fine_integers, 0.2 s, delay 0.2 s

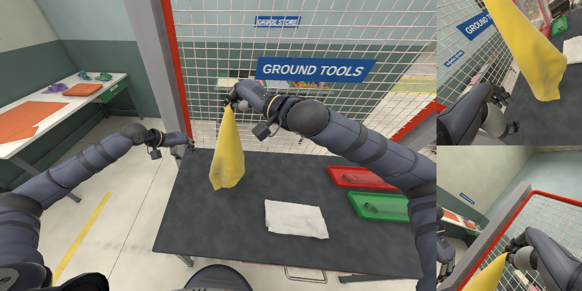R 538 7 1348, 53 49 -69, 50 47 72, 0, tips 14 48 123, 22 53 126, 3 45 124, -12 47 122, -28 49 109. L 537 184 1106, 12 -13 -98, -65 74 -18, 40, tips 15 -19 125, 21 -74 126, 4 -74 125, -13 -75 121, -27 -77 109. Base. Head 5 45. Camera 131 7 1578, 70 6 -71, 9 -100 0
53831,666,134775,10464,24170,10280,0,1380,4751,12336,2236,5299,12629,311,4469,12361,-1238,4727,12168,-2789,4926,10930,53652,18405,110591,-10811,28679,-2558,4009,1465,-1929,12451,2100,-7441,12563,399,-7435,12504,-1269,-7531,12138,-2737,-7686,10901,0,0,0,865,7858

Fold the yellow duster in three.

53825,663,134786,10473,24170,10289,0,2007,7851,10524,1890,3168,11620,508,3786,11990,-1236,4797,12168,-2790,4995,10929,53649,18405,110593,-10811,28680,-2559,4002,1452,-1944,12460,2096,-7471,12587,400,-7418,12499,-1271,-7516,12136,-2799,-7652,10933,4,0,2,860,7858
